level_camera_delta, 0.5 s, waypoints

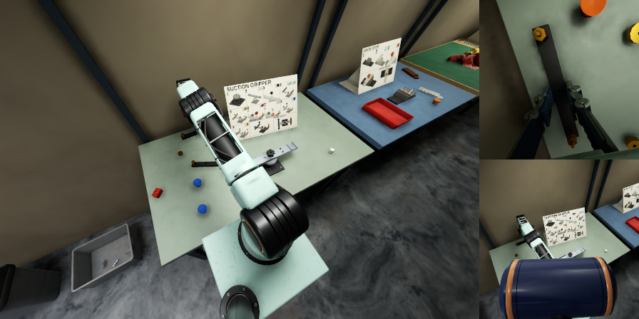R -256 692 707, -2 100 3, 49 4 -87, 24. Base. Head -27 55. Camera 719, 0 82 57, 100 0 0

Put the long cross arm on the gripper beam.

R518473477500483499476 B500500500 E500500
